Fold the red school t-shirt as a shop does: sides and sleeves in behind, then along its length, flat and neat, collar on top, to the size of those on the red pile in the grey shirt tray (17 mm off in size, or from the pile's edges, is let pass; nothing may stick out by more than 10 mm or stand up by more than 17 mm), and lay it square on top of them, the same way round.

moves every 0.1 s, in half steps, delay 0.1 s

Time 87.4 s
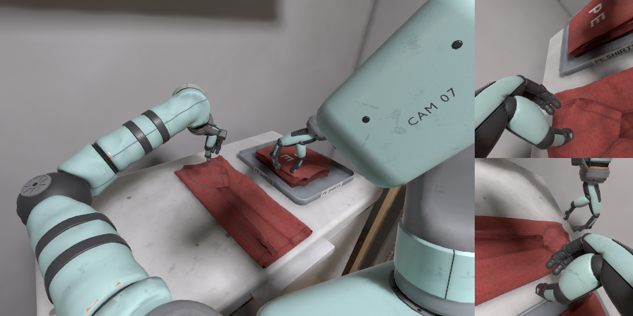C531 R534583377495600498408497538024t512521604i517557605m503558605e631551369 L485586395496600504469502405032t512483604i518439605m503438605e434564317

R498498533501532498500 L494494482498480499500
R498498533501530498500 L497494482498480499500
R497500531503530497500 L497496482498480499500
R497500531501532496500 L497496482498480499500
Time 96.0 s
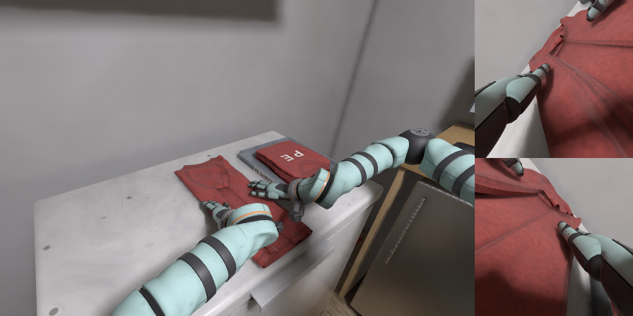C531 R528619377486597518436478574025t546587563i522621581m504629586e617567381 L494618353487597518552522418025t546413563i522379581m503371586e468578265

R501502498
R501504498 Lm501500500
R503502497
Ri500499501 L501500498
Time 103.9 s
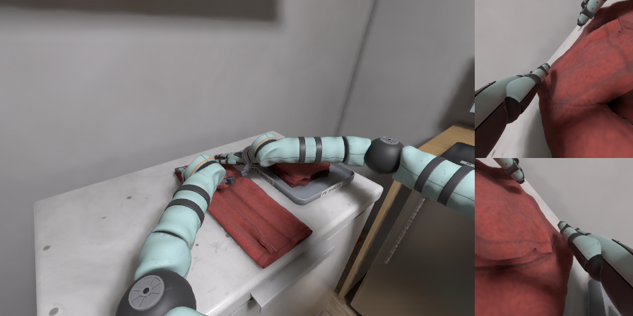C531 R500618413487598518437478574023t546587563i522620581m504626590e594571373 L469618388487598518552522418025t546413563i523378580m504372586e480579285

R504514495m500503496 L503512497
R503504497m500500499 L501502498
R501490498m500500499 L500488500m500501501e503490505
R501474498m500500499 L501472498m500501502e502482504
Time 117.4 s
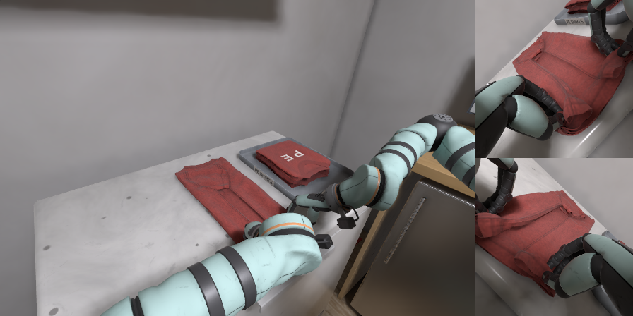C531 R541610351484599494430493571000t515538601i518551604m503550604e624556381 L516610332511599512547506412000t514462600i516452604m503455602e465568258

Rt502519490 L499502502t501490496i501511496
Rt502523487i499479491m501490496 L500502503t502485493i500515494m501505499
R499504502 Li500515494
Rt504525485i501478489m501489495 L500502503t503478487i499520491m500507498
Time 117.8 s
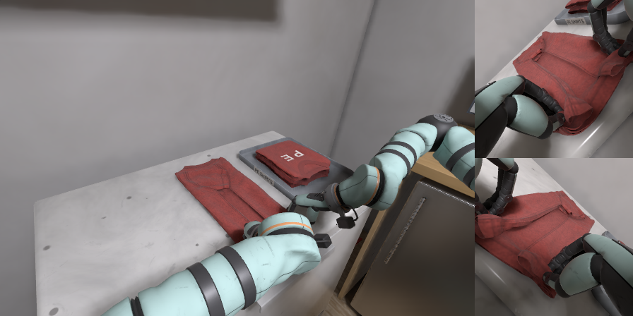C531 R541609352484599494430493571000t514537601i516550605m504549604e624557381 L516610333511599512547506412000t514462601i516452604m504457603e465568259

R499502502t504526484i501477488 Lt503475485i500521489m500508497
Lt503474484i499522488m500507496
Lt503474484m501507497
Li498522489
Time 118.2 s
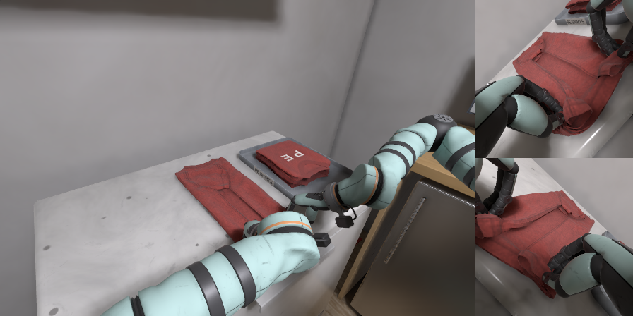C531 R541609352484599494430493571000t514537601i517550605m504549604e624557381 L516610333511599512547506412000t514461601i518454604m503459602e465569259

Rt503527484m500489495 L500500500
R500504500 Lt503474484m500507496
L501502498t503474483i498522488m500508496
Ri499476488 Li498523488
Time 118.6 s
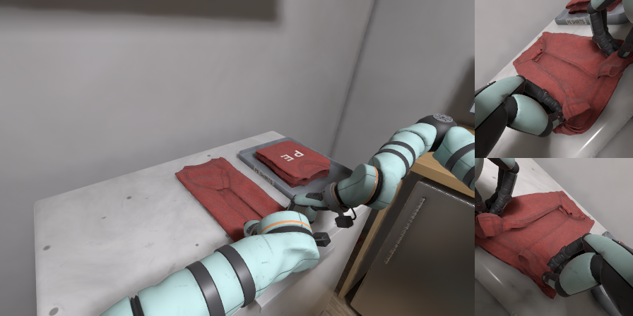C531 R540609352484599494430493571000t514538601i517550605m502548604e624557381 L515610333511599513547506412000t515460601i518453605m504460602e465568259

R502502501 Lt503474483
L502502501t503473483
Rt503527483m502488495 Li498524487
R501502498 Lt503472482
Lm501505497
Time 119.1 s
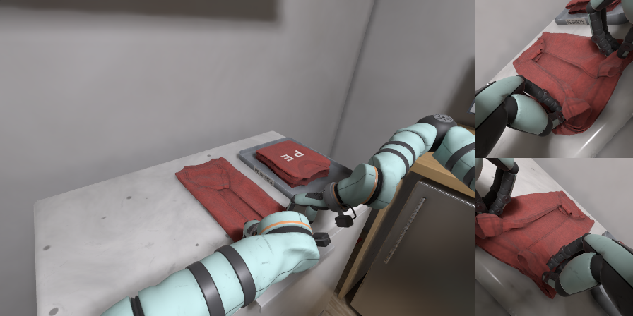C531 R540609352484599494430493571000t515538602i518551605m502548604e624557381 L516610333511599513547506412000t515460602i518454605m503463602e465569259

Lt504476484i498524487
Rt503528483
hold
L501500498500500500500m500500501
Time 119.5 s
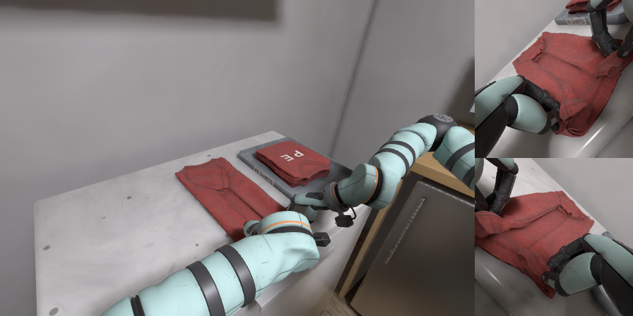C531 R541609352484599494430493571000t515538602i518551605m503548605e624557381 L515610334511599513547506412000t513456600i518456605m504467599e465569259

R500498500i498475488m501488494 L501494498
R500490500 L500488500500498500500
R499482502i498475487 L499480502
R499476502500500497500i498475487 L497472503
R499474502m500487494 L497470503
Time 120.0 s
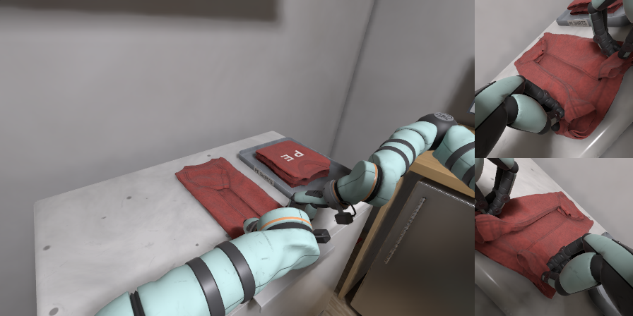C531 R540608353485599494430493571000t515538602i518550606m504548605e625555381 L515608334511599513548506413000t512456600i518456605m504467599e465567259

R496472505 L496472505m500501500
R496472507t503529482 L496474507
R498482506497500500500 L498480506498500499500
R499492502m499487493
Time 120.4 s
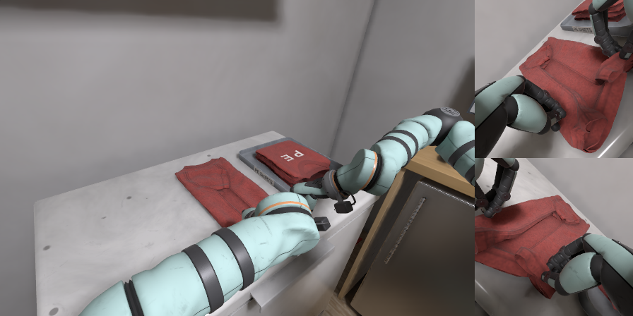C531 R539602354486599494430494571000t515537602i518550606m505548605e625552381 L514602335511599513548506413000t512455600i518456605m504468599e465563259

Ri498474487
hold
L501496498t504484489i499517491m499498502
Lt502491494i499512495m499496504
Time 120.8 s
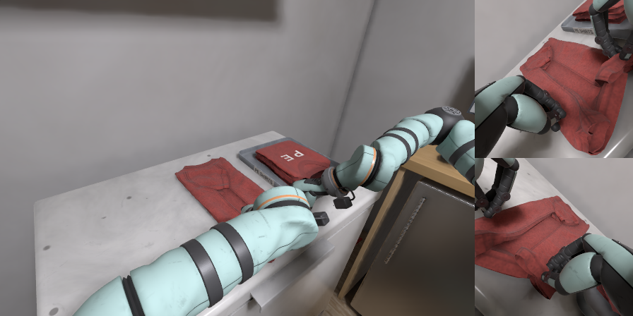C531 R539601354486599493430495571000t515537602i517550606m505548605e625552381 L514601336511599512548505413000t512455600i518457604m504468599e465563259

Rt503530481 Lt502494496i500509497m498495505
L504498498t501505500i501500500m497489506
L505496497502500501500t499523504i500485503m497480505
Ri499474486 L505494497t499531505i501478504m498473505
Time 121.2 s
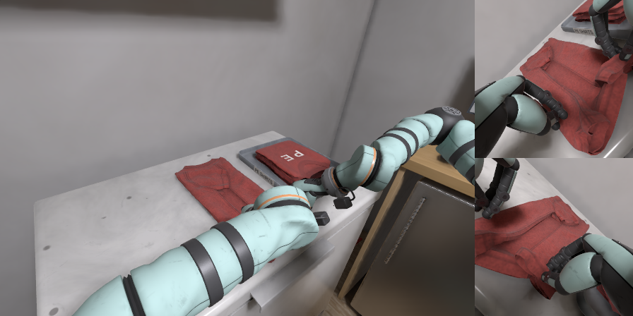C531 R539602354486599493430495571000t515537602i517550606m505548605e625552381 L514601336511599512548505413000t512454598i520459604m503463603e465563259

L505494497503500503500t499529505m500479503
L508494497503500503500i500488501m501489500
L508496497503500503500t500507501i498495499m501496499
L508496497505500504500t501502501m501499499
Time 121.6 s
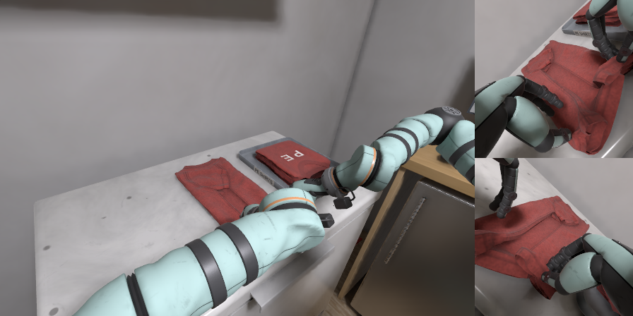C531 R539602354486599493430495571000t515537602i517550606m505548605e625552381 L515600335509599514548508413032t511483603i520438607m502439606e465562260

L507498495
R501496498 L505500497502500501500
L505502497t501499501i499501499m501499500
L504506495
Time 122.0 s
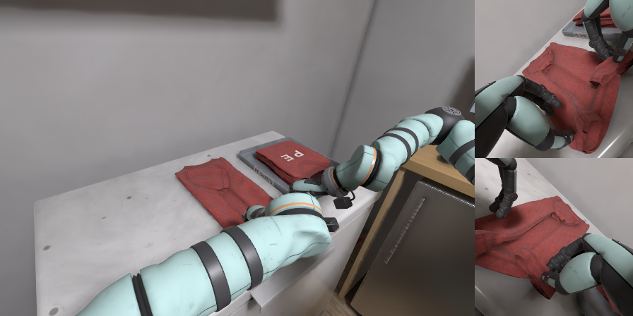C531 R539601354486599493430495571000t515537602i517550606m505548605e625552381 L516601335508598516548511413034t512485604i519437606m503438606e466562260

L504510495
L504512498
L503510500
L501510498
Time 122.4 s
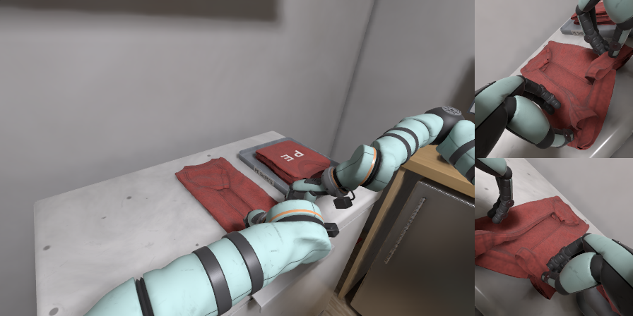C531 R539601354486599493430495571000t515537602i517550606m505548605e625552381 L517603335508598516548510413033t512484605i518438605m503438606e466564261

L501510498
L504510498
L503510500
L501508498
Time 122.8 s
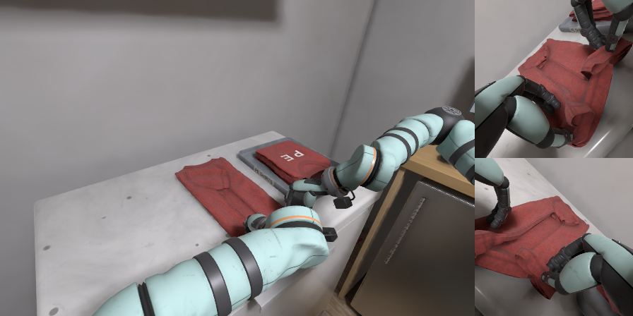C531 R539601354486599493430495571000t515537602i517550606m505548605e625552381 L517606335508598516548511413033t512484605i518438605m503438606e466567261

L501506498
L501504498
L501502498
hold
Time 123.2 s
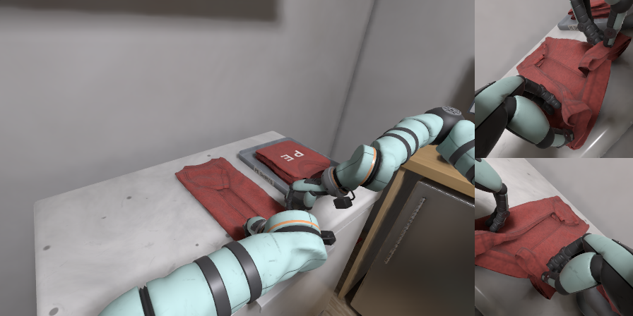C531 R539601354486599493430495571000t515537602i517550606m505548605e625552381 L517608335508598516548510413033t512484605i518438605m503438606e466568261

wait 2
L501498498t501500500
L501500498
L503502500
hold
L501500498
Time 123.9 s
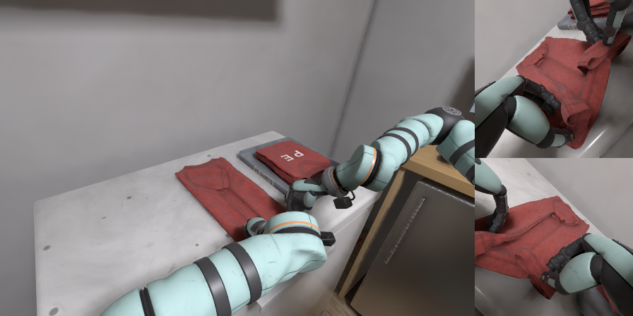C531 R539601354486599493430495571000t515537602i517550606m505548605e625552381 L517608335508598516548510413033t513484605i518438605m503437606e466568261

L501502498
hold
hold
L503502500
hold
L501504498
hold
L501502498
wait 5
Lt500501500
hold
hold
hold
L501504498500500500500
L500504500498500499500
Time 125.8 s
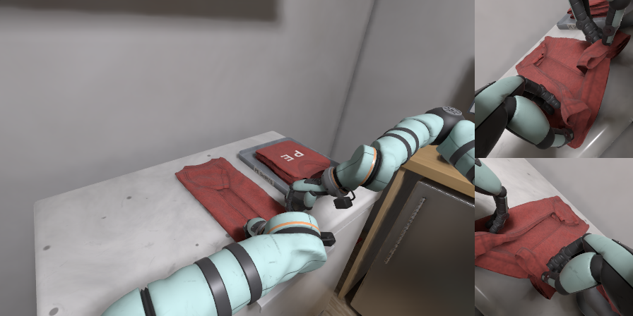C531 R539601354486599493430495571000t515537602i517550606m505548605e625552381 L517609335508598516548510413033t513483604i518438605m503437606e466568261

hold
L503502500498500499500t500502501
hold
L500504500
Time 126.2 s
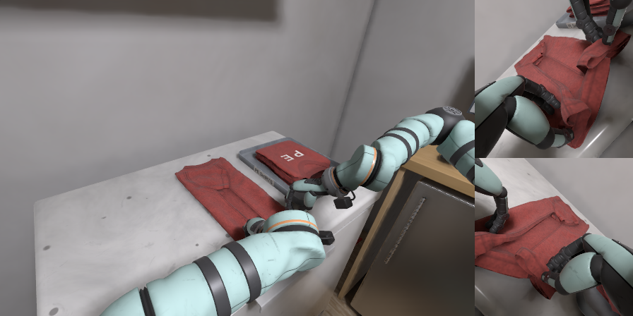C531 R539601354486599493430495571000t515537602i517550606m505548605e625552381 L517609335509599514548508413033t513483604i518438605m503437606e466568261

L501504498m500501499
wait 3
L501502498
hold
hold
L503504500t500499500i500501500m500499501
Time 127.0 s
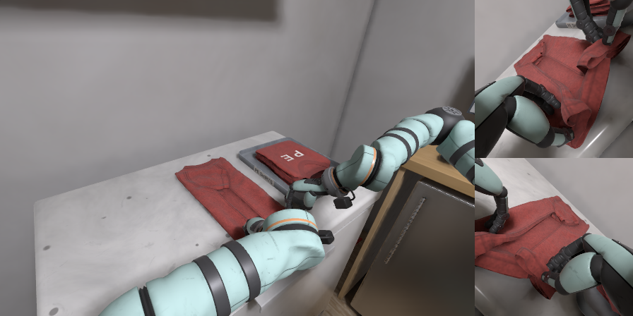C531 R539601354486599493430495571000t515537602i517550606m505548605e625552381 L517609335509599514548508412032t513483605i518438605m503438605e466568261

L502504501t500494499i500505499m500501500
Lt501488497i500508498m500503499
L500502500t501486497i500508498m500504499
L500502500t501486496i500509498m500505499
Lt501489497i500507499m500505499
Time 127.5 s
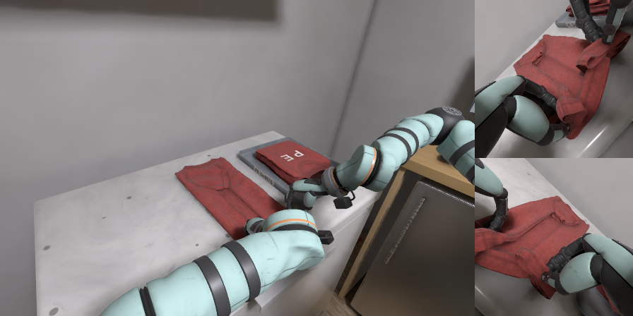C531 R539601354486599493430495571000t515537602i517550606m505548605e625552381 L517609335509599514548508413016t514472602i518446604m504441604e466568261

L503500500t500494498
L503500500t499501501i500501500m500502500
L501502498t499504502i500499501m500501501
L501502498t499506502i500498501
L501502498t499505502i500497501
Lt499505502
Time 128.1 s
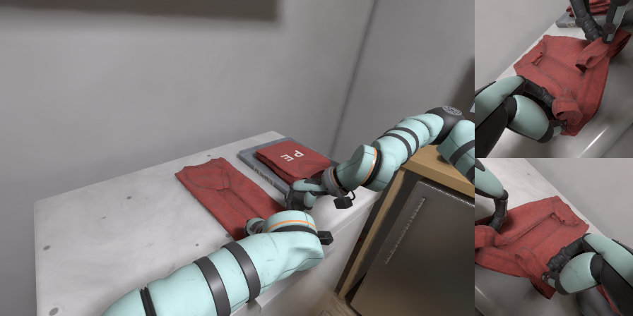C531 R539601354486599493430495571000t515537602i517550606m505548605e625552381 L517610335509599515548509413010t514469602i518449604m504444604e466569261

L501504498m500500501
Lt499505502i500498501
L502504501t499507502i500498501m500500501
Lt499508502
L500504500t499505501i500501500m500502501
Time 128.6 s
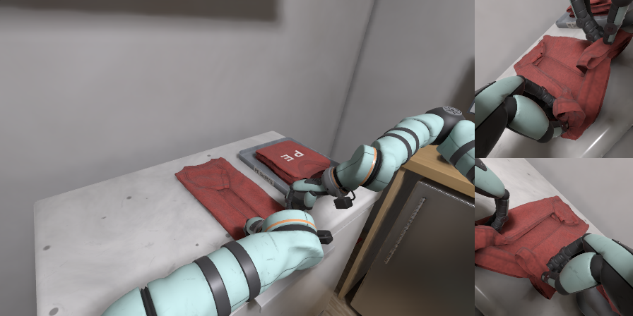C531 R539601354486599493430495571000t515537602i517550606m505548605e625552381 L516609336509599515548509413013t513471603i518446605m504446604e466569261

Lt500499500i500503499m500500501
L501504498t500491498i500507498m500502500
Lt501485495i499510496m500503498
L500502500t501484494i499510496m500504498
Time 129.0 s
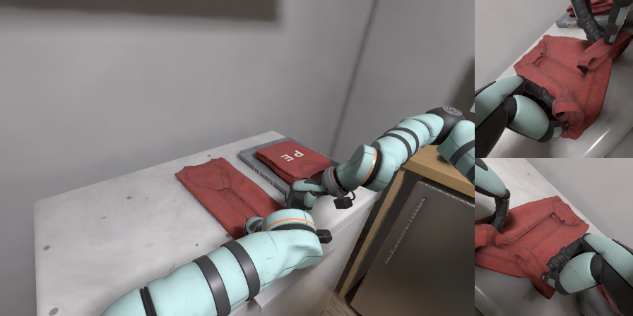C531 R539601354486599493430495571000t515537602i517550606m505548605e625552381 L516609336509599515548509413007t514468603i518450604m504447604e466569261

Lt501487495i499509497m500505499
L501502498
L503502500i500509497
L502504501t502487495i500510497m500505499
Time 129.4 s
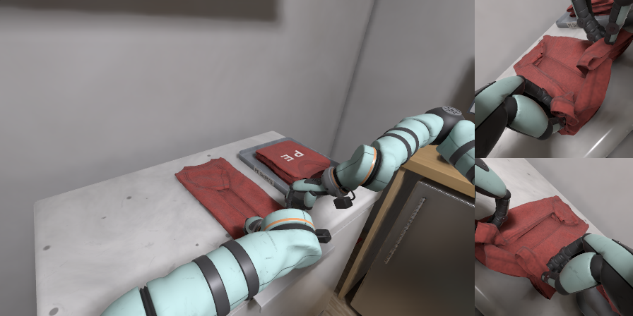C531 R539601354486599493430495571000t515537602i517550606m505548605e625552381 L516610336509599515548509413002t513465602i517452604m504449604e466569261

Lt502486494
hold
Li500511496m500505499
L500504500
Lt501485494
hold
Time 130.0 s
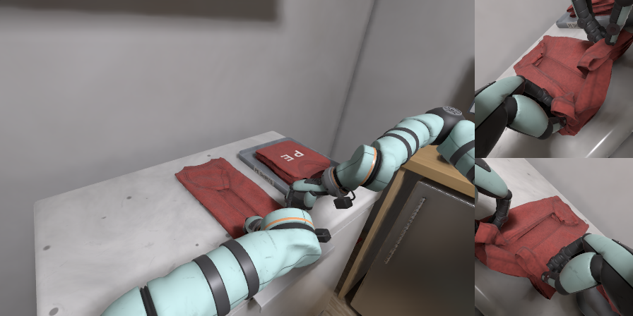C531 R539601354486599493430495571000t515537602i517550606m505548605e625552381 L516609337509599515548509413001t514465603i518453604m503450604e466569262

Lt501484493m500505498
Li499512495
L500502500
hold
L501504498
L501504498
hold
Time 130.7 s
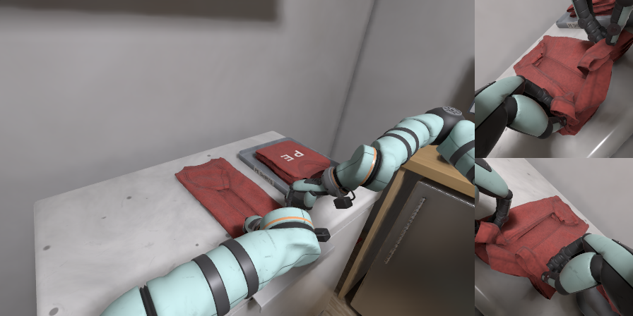C531 R539601354486599493430495571000t515537602i517550606m505548605e625552381 L516609337509599515548509413001t514465603i518452604m503451604e466569262

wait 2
L500500500
L498494499498500499500
R500496500 L497488500
R500492500 L496482502498500499500
R499490502498500499500 L495474503
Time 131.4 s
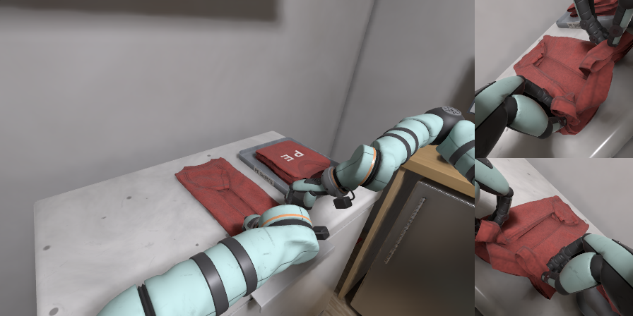C531 R539601355486599493430495571000t515537602i517550606m505548605e625551381 L515608337510599514548508412000t514465603i518453604m503452604e466568261

R497488503 L493468505497500497500
R496484505 L492468506
R496482507500502500500 L489468509497500500500
R494478510498502499500 L488468511497500500500
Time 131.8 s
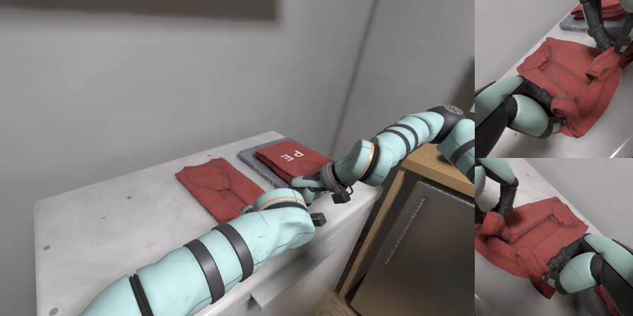C531 R538599355486599492430496571000t515537602i517550606m505548605e625550380 L514603338511599512548505412000t514465603i518453604m503452604e466564261

R491472513 L486468514497500497500
R489468517 L484468515
R487468518 L483470517498500499500
R487470518498500499500 L484470518498500499500
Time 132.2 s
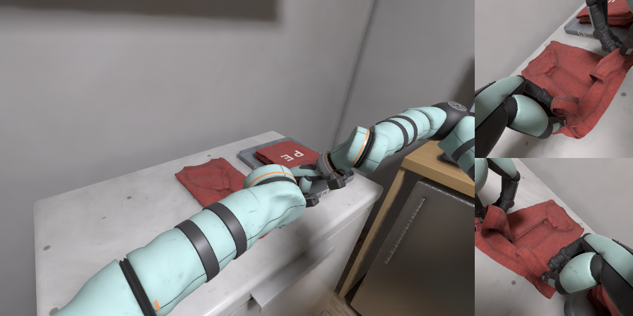C531 R536593359487599491430497572000t515537602i517550606m505548605e625548380 L510596342512599510548503412000t514465603i518453604m503452604e466560261

R487470518 L484472518498500499500
R486472520498500499500 L484474518498500499500
R485474521497500497500 L484476518497500497500
R483476523497500497500 L486476520
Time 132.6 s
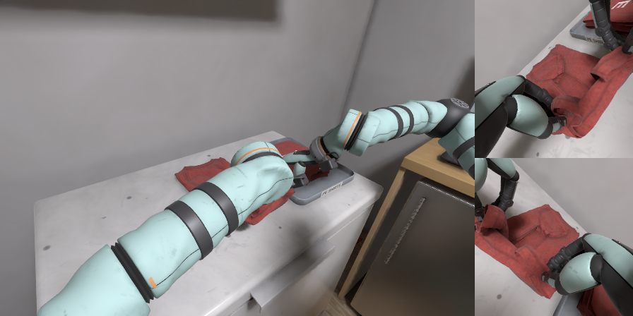C531 R532587364489599490430499571000t515537602i517550606m505548605e624546379 L506590346514599508548500412000t514465603i518453604m503452604e467558263

R483476523 L485478521498500499500
R485478521497500500500 L486480520498500499500
R487482518 L490482515498500499500
R491486513498500499500 L494488510498500499500
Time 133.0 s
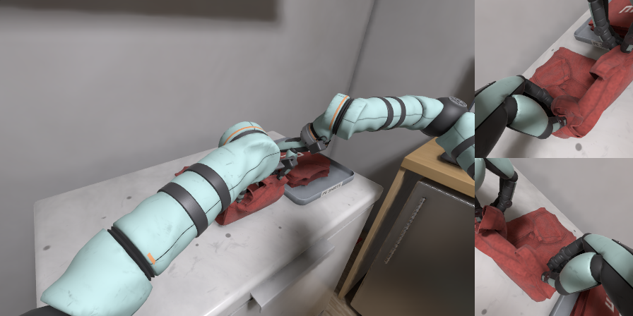C531 R529583369490599487430502571000t515537602i517550606m505548605e622545379 L503587351515599506548498412000t514465603i518453604m503452604e468557265

R495488509 L495492506
R497492503 L497494503
R500496500
hold
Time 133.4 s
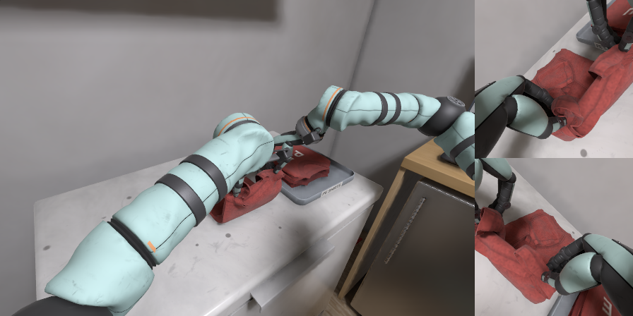C531 R527581371491599486430503571000t515537602i517550606m505548605e620545378 L501585353516599505548497412000t514465603i518453604m503452604e468556266

hold
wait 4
B505500500
B516500500
B529500500
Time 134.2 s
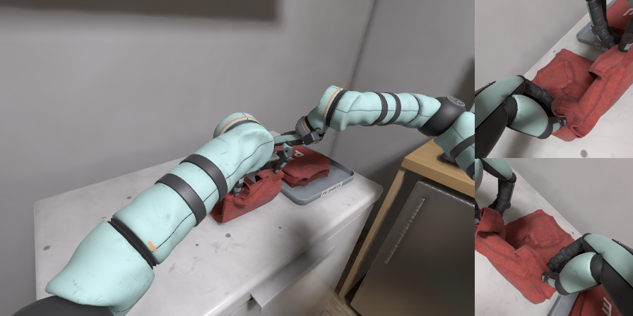C531 R527581372490599487430502571000t515537602i517550606m505548605e619545381 L501584353516599506548497412000t514465603i518453604m503452604e467557269

B540500500
L495504506 B547500500
B550500500
L504492495500500500500 B549500500
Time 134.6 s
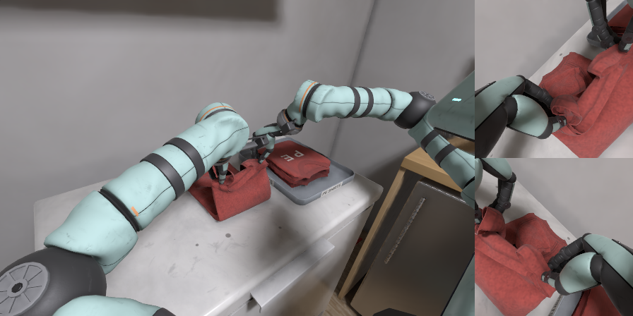C531 R515582387491599486430503571000t515537602i517550606m505548605e607545397 L489586369516599505548497412000t514465603i518453604m503452603e455557285

L506492492 B544500500
B536500500
B525500500
B513500500
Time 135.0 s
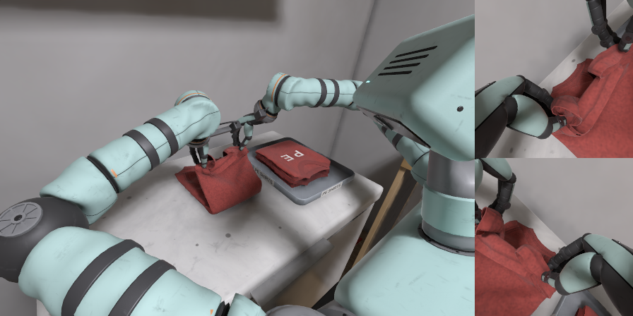C531 R505582401491599486430503571000t515537602i517550606m505548605e599545407 L480586382516599505548496412000t514465603i518453604m503452603e447556295

hold
hold
hold
hold
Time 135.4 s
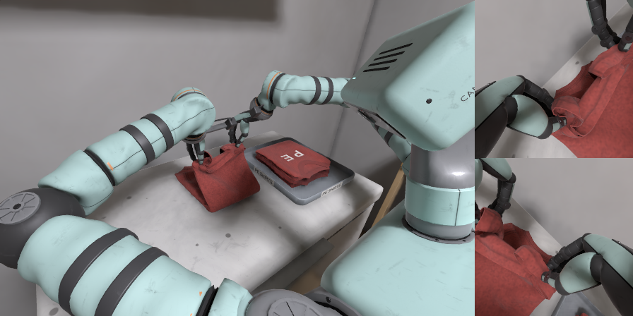C531 R504581402490599487430503571000t515537602i517550606m505548605e597545410 L478585384516599505548497412000t514465603i518453604m503452603e445556298

hold
hold
hold
hold
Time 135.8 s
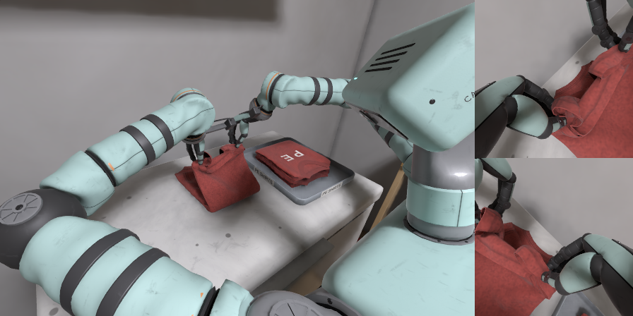C531 R503582403491599486430503571000t515537602i517550606m505548605e597545410 L478585385516599505548496412000t514465603i518453604m503452603e445557298

hold
hold
hold
hold
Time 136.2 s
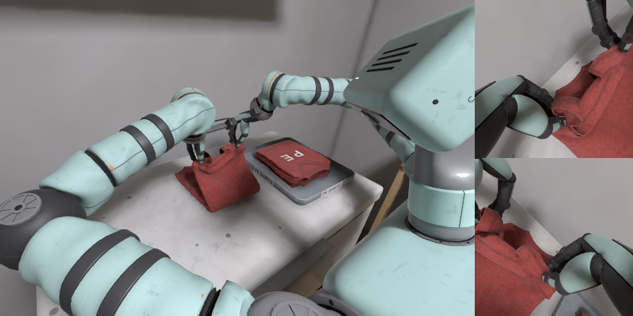C531 R503581403490599487430503571000t515537602i517550606m505548605e597545410 L478585384516599505548497412000t514465603i518453604m503452603e445556298

R499500502498500499500 L500498500498500499500
R495504506497500497500 L496502505497500497500
R491508511495500496500 L492508509495500496500
R487512515494500495500 L490510512494500495500
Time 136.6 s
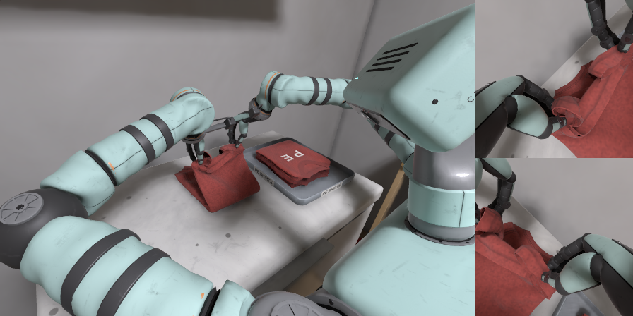C531 R502583404492599485430505571000t515537602i517550606m505548605e595546410 L477586385518598503548494412000t514465603i518453604m503452603e445557299

R486516517491500495500 L488512514491500495500
R486520520490500494500 L488516514490500494500
R486522520491500492500 L488516514492500494500
R487520518491500492500 L490516512492500494500
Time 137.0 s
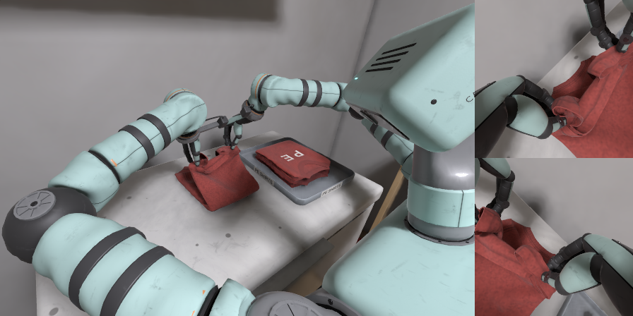C531 R499586407496598479430513571000t515537602i517550606m505548605e592549410 L475589388522598497547487413000t514465603i518453604m503452603e446559302

R487520515490500494500 L490516512490500494500
R487522515490500494500 L490518512490500494500
R487524515491500492500 L490520512490498494500
R488526514491500492500 L491520511491498492500
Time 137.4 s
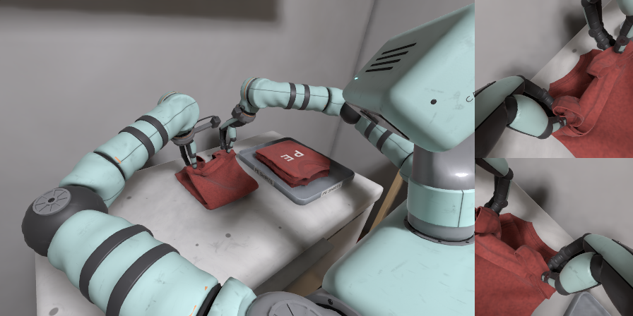C531 R496592411502596471431522569000t515537602i517550606m505548605e587552410 L472594391527596490546478414000t514465603i518453604m503452603e448561305

R488526514491502492500 L491520511491500492500
R490526512491502492500 L492522509490500494500
R491526511490500494500 L492522506490500494500
R492522509491500495500 L495518506492500494500
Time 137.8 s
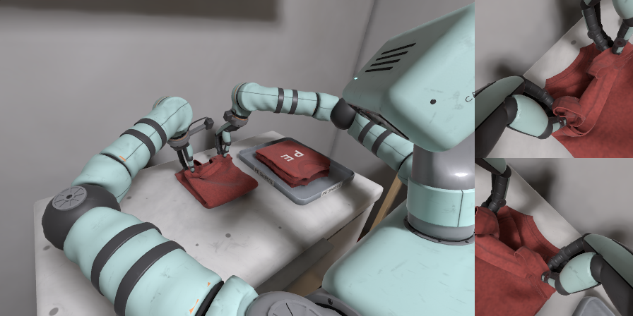C531 R493599415508592463434533567000t515537602i517550606m505547605e579557408 L470600394533592481545467417000t514465603i518453604m503452603e451564310

R496516505494500495500 L496514505494500495500
R499512502 L497508503
R500504500498500499500 L500502500498500499500
hold
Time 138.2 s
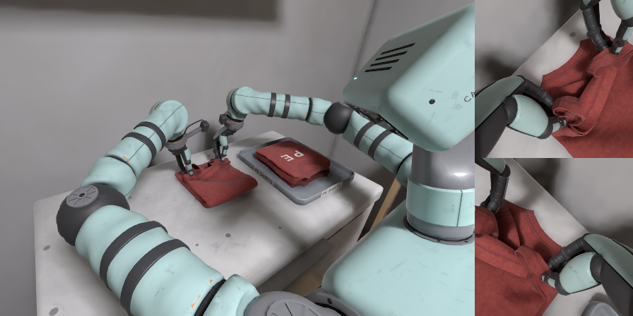C531 R492603416511590459434538565000t515537602i517550606m505547605e577559407 L469603395536591478544462418000t514465603i518453604m503452603e452565312

hold
hold
R500498503t502526485i499477489m499489494 L499496502
R499498504t502524487i499479490m499490495 L495496506
R498498506t501522489i499480491 L496498507
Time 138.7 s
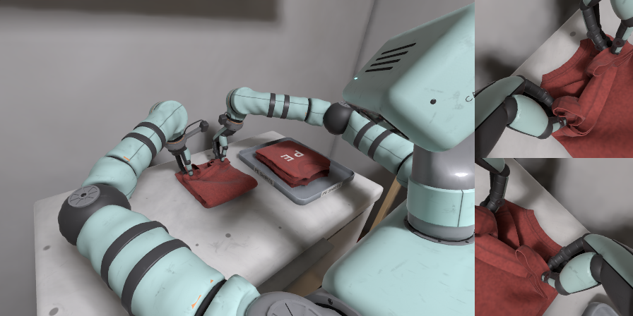C531 R492603416512590458435538565000t515537602i517550606m505547605e576559407 L469603395537590477543462418000t514465603i518453604m503452603e452565312

R498498506t501520490i499481492m500491496 L496500507
R497500503 L496500505
R499500502502500501500t500519491i498482493 L499498502
R500496500505500504500t500513494i498486494m501494496 L500496500503500503500t501489496i500508497m501502500
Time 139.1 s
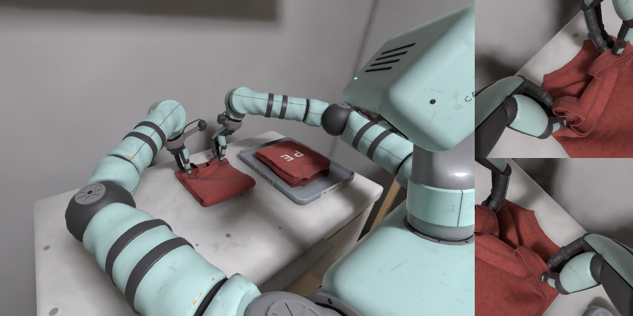C531 R491604418512590458435538565000t515537603i519550606m503548606e575560406 L467604397537590477543462418000t514465603i518453604m503452603e453566314

R501494498508500506500t498502499i499494498m501498499 L501494498508500506500t500500499i500501500m500498501
R503494500509500508500t498490501i499502499m501505500 L501494498509500508500t499510502i500494501m500494502
R501494498509500508500t498492501i500500499m500503500 L501494498509500508500t499509502i500495501m500496501
R501496498508500506500t498487501i500507500m500509500 L501496498510500506500t499513502i500491501m500493501
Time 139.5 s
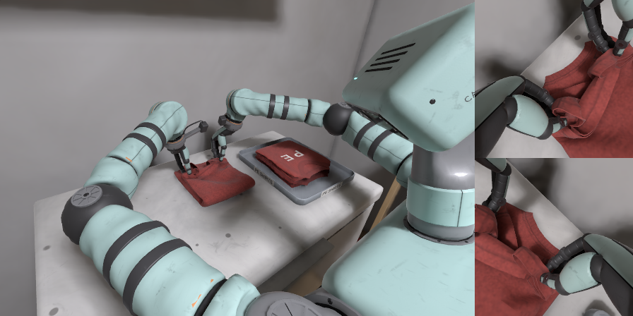C531 R490603418508593463433532567001t514534603i517549605m503548605e577560407 L467603397533592481545467417003t514467603i518452605m503450605e452566313

R501496498509500505500t499495501i500503501m500503500 L501496498510500506500t500505500i500497500m500498500
R501494498510500506500t499493500i500507500m500507500 L501494498508500506500t500507500i500494500m500494500
R503494497509500508500t500498500i500503500m500502500 L501494498508500506500t500501500i500499500m500499500
R504496498509500508500t500494500i500507500m500506500 L501496498510500506500t500506500i500494500m500494500
